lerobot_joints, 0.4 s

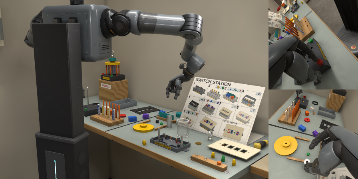R joints 15 89 -42 105 124 -52 -49, 404 -349 187, -32 13 -94, 56 82 -8, 23, tips 17 19 124, 26 74 125, 6 44 75, -13 40 67. L joints 44 63 -75 75 123 -61 -112, 470 325 70, 4 1 -100, 36 93 2, 12, tips 16 -26 124, 25 -66 125, 6 -44 74, -13 -40 67. Torso joints 895. Base. Camera -1151 -834 581, 89 41 -21, 42 -91 -1
{"right_j1.pos": 15.1, "right_j2.pos": 88.6, "right_j3.pos": -41.5, "right_j4.pos": 105.2, "right_j5.pos": 123.7, "right_j6.pos": -52.0, "right_j7.pos": -49.5, "right_grip.pos": 24, "right_thumb_x.pos": 16.7, "right_thumb_y.pos": 18.9, "right_thumb_z.pos": 123.6, "right_index_x.pos": 25.9, "right_index_y.pos": 73.7, "right_index_z.pos": 125.4, "right_middle_x.pos": 5.6, "right_middle_y.pos": 43.7, "right_middle_z.pos": 74.8, "right_ring_x.pos": -13.1, "right_ring_y.pos": 40.4, "right_ring_z.pos": 66.6, "left_j1.pos": 44.2, "left_j2.pos": 62.9, "left_j3.pos": -74.7, "left_j4.pos": 75.2, "left_j5.pos": 122.7, "left_j6.pos": -61.2, "left_j7.pos": -111.7, "left_grip.pos": 13, "left_thumb_x.pos": 16.4, "left_thumb_y.pos": -26.0, "left_thumb_z.pos": 123.7, "left_index_x.pos": 25.3, "left_index_y.pos": -66.3, "left_index_z.pos": 125.0, "left_middle_x.pos": 5.6, "left_middle_y.pos": -43.6, "left_middle_z.pos": 74.4, "left_ring_x.pos": -13.1, "left_ring_y.pos": -40.0, "left_ring_z.pos": 66.6, "t1.pos": 895.3, "forward.pos": 0.0, "left.pos": 0.0, "turn_left.pos": 0.0}

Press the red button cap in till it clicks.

{"right_j1.pos": 15.7, "right_j2.pos": 88.1, "right_j3.pos": -41.7, "right_j4.pos": 104.9, "right_j5.pos": 123.1, "right_j6.pos": -52.2, "right_j7.pos": -48.9, "right_grip.pos": 24, "right_thumb_x.pos": 17.3, "right_thumb_y.pos": 18.4, "right_thumb_z.pos": 123.6, "right_index_x.pos": 26.3, "right_index_y.pos": 73.7, "right_index_z.pos": 125.4, "right_middle_x.pos": 5.6, "right_middle_y.pos": 43.7, "right_middle_z.pos": 74.9, "right_ring_x.pos": -13.3, "right_ring_y.pos": 40.4, "right_ring_z.pos": 66.2, "left_j1.pos": 44.5, "left_j2.pos": 58.4, "left_j3.pos": -75.3, "left_j4.pos": 68.9, "left_j5.pos": 121.1, "left_j6.pos": -63.4, "left_j7.pos": -111.5, "left_grip.pos": 13, "left_thumb_x.pos": 16.6, "left_thumb_y.pos": -25.6, "left_thumb_z.pos": 123.6, "left_index_x.pos": 25.3, "left_index_y.pos": -65.9, "left_index_z.pos": 125.1, "left_middle_x.pos": 5.6, "left_middle_y.pos": -43.6, "left_middle_z.pos": 74.5, "left_ring_x.pos": -13.2, "left_ring_y.pos": -40.0, "left_ring_z.pos": 66.7, "t1.pos": 895.1, "forward.pos": 0.0, "left.pos": 0.0, "turn_left.pos": 0.0}
